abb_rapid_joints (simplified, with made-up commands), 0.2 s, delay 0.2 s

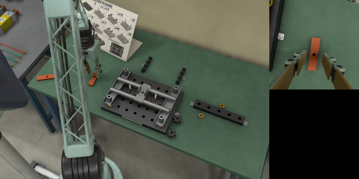R joints -12 37 119 0 24 25, 675 136 58, -1 0 -100, 23 97 0, 53. Torso joints 92. Base. Camera -335 -282 1368, 57 10 -82, 12 -99 -4
MoveAbsJ [-11.9,37.5,118.7,0.1,24.3,24.8], v10, fine, tool0;
g_MoveTo 53.3;
Set_torso [92.3];
Set_base [0.0,0.0,0.0];

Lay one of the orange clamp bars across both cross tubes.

MoveAbsJ [-11.9,40.1,119.2,0.1,21.1,24.8], v60, fine, tool0;
Set_base [0.0,0.1,0.0];
